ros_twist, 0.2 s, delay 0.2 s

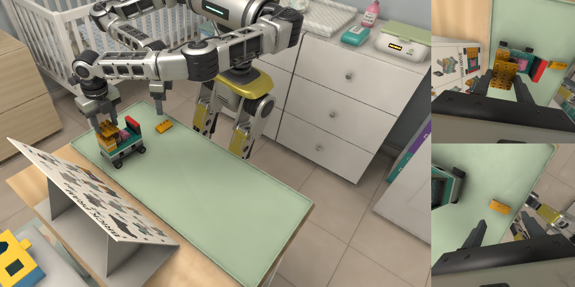R 300 -71 113, 0 0 -100, -72 -69 0, 75. L 531 -37 171, 0 0 -100, -100 -2 0, 47. Base. Camera 789 657 787, -52 -48 -71, -71 71 4

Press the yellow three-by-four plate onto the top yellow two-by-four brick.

right_twist: {linear: {x: 0.000, y: 0.000, z: 0.000}, angular: {x: 0.00, y: 0.00, z: 0.00}}
right_gripper: {position: 0.075}
left_twist: {linear: {x: 0.005, y: -0.001, z: -0.032}, angular: {x: 0.00, y: 0.00, z: 0.00}}
left_gripper: {position: 0.037}
cmd_vel: {linear: {x: 0.000, y: 0.000}, angular: {z: 0.00}}
